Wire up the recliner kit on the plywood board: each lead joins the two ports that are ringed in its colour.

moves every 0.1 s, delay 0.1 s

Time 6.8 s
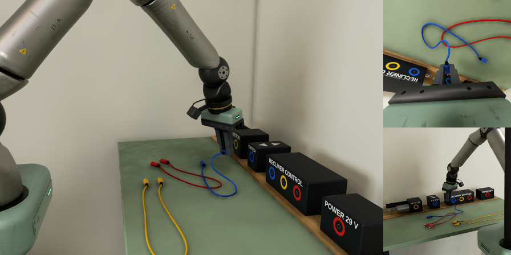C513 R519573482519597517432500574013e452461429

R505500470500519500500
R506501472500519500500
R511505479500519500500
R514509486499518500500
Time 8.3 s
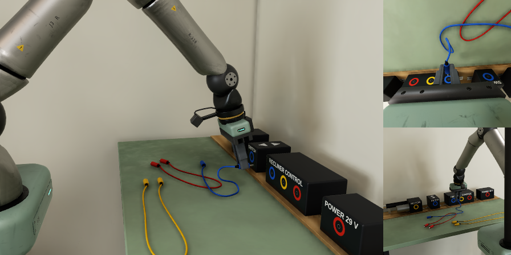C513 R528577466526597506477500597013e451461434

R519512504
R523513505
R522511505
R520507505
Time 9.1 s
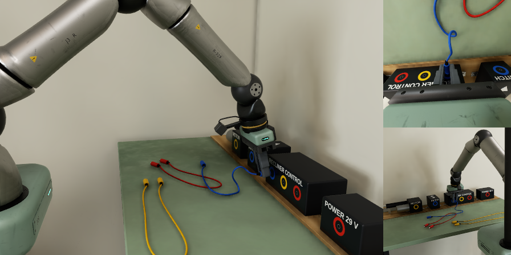C513 R543584469524597506477500597013e463473436

hold
R510500502
R510500502501500498500
hold
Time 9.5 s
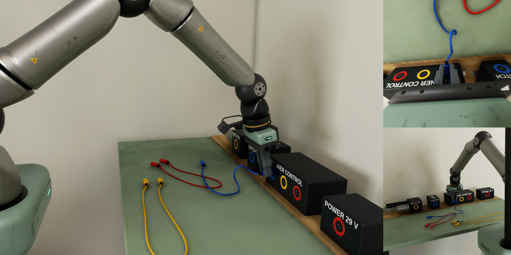C513 R544584469523597505477500597013e464475436

hold
R507500502500500498500
R504500501
R501500500500500499500
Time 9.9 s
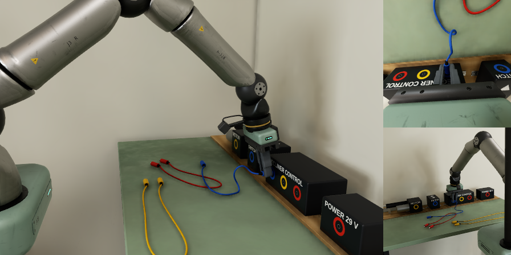C513 R544584469522597505477500597013e464475436

R499500500500500500500
R498500499
hold
hold
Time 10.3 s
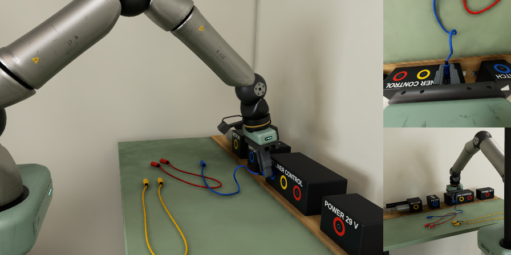C513 R544584469523597505477500597013e463474436

R498500499500500501519
hold
R499500500500500500500
hold
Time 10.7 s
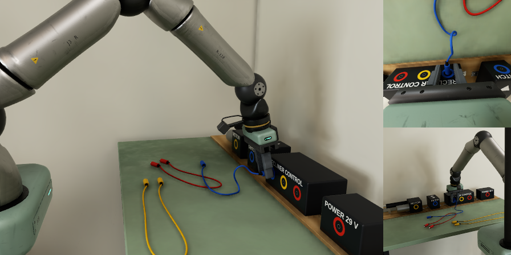C513 R544584469522597505477500597032e463474436

R499496500500498500500
R496489499500496500500
R492481501500492500500
R488475505500487500500
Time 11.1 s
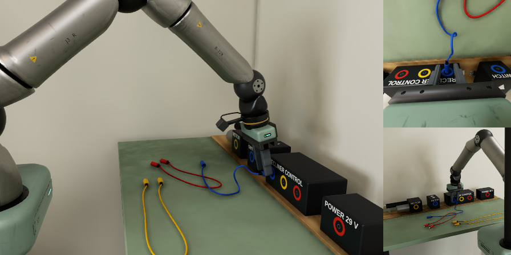C513 R542581469522597506473500596032e462473435

R484479511500483500500
R483489517500481500500
R482498522500481500500
R483502524500481500500
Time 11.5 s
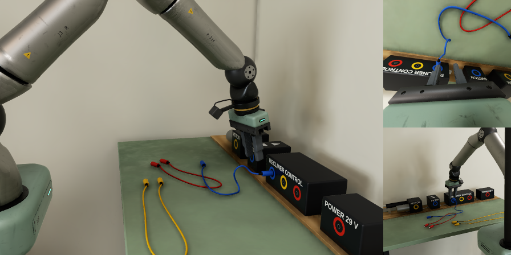C513 R536574475520597512449500586032e458467431

R482503525501481500500
R483504525501482500500
R482503525500481499500
R482504525500481500500
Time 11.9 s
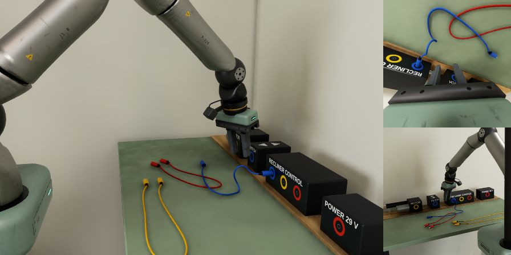C513 R527575487516597518424500565032e458467431

R482504524501481500500
R483504524501481500500
R482503525500481500500
R482503525500482500500
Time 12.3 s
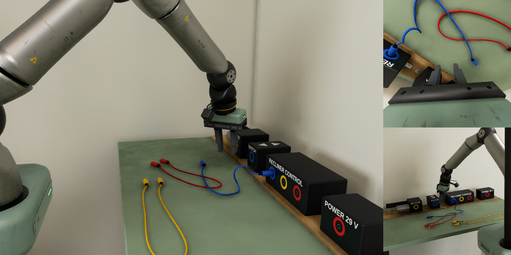C513 R520577497511597522410500544032e459468432

R481503525501482500500
R481503524501481500500
R482503524501481500500
R482504524501481500500
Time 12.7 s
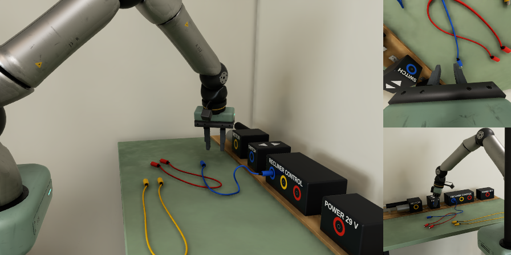C513 R511578507504597525401500516032e461471434

R483506522500482500500
R485508519500482500500
R490509514501485500500
R495509507500490500500
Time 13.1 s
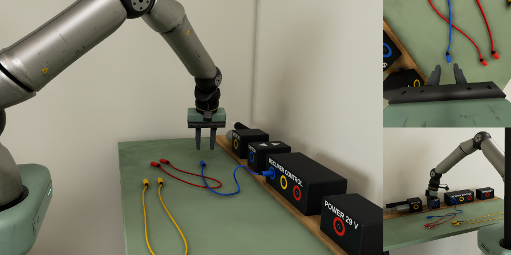C513 R504581516497597526401500489032e464475437

R498507503500494500500
R499504501
hold
hold
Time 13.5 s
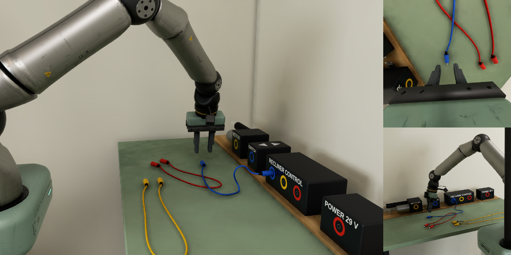C513 R503583518495597525402500481032e466478437

hold
hold
R500507500
R500514500
R500521500
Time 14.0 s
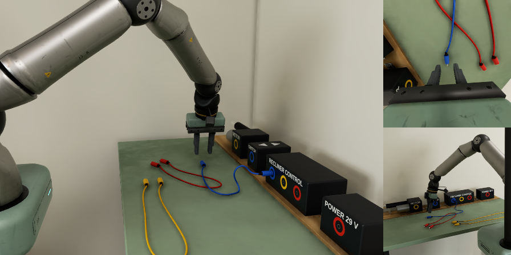C513 R503585518495597525402500481032e466479438

R500523500
R500519500
R500511500
R500505500
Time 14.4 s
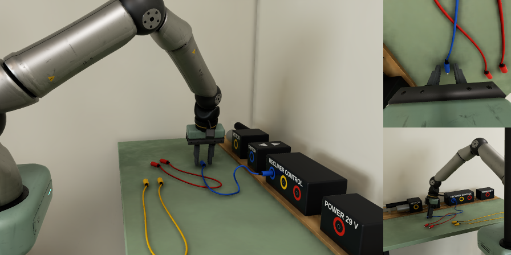C513 R503594518495597525402500481032e469483440

hold
hold
R500499500500500500468
hold
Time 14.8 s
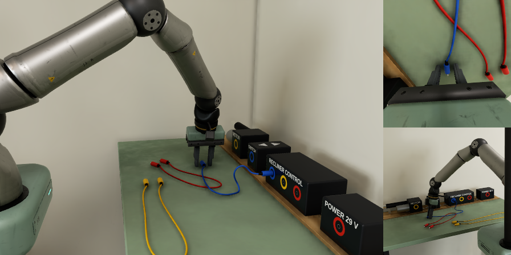C513 R503594518495597525402500481029e469484440

R500500500
hold
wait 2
R500492500500502500500
R500481500500505500500
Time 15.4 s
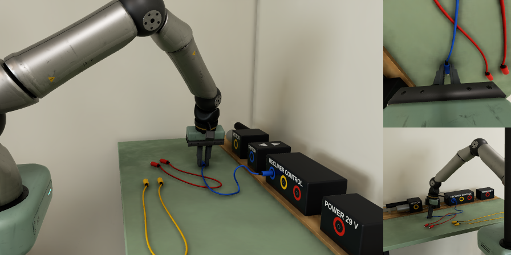C513 R503594518495597525402500481012e469484440

R501468499500510500500
R502460498500515500500
R503465496500517500500
R505477494500518501500
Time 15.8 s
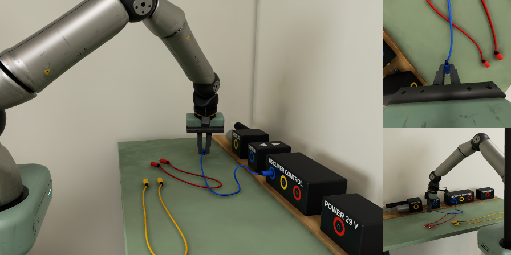C513 R504582517499597526400500496012e463475438

R507489492500519501500
R507496491500519500500
R507500491500519500500
R508500490500519500500
